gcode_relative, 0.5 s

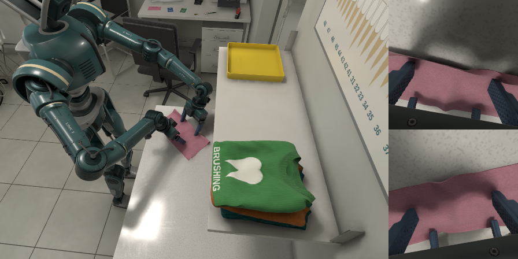R 463 -120 931, 33 31 -89, -68 73 0, 100. L 521 -62 927, -30 -27 -91, 68 -73 0, 100. Base. Camera 597 -778 1813, -5 62 -78, 100 7 0

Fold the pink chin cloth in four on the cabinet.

T1 G91 G1 X0.0 Y0.2 Z-5.0 A0.0 B-0.2 C0.0 S94.8
T2 G91 G1 X0.6 Y0.4 Z0.0 A0.1 B-0.3 C-0.1 S94.6
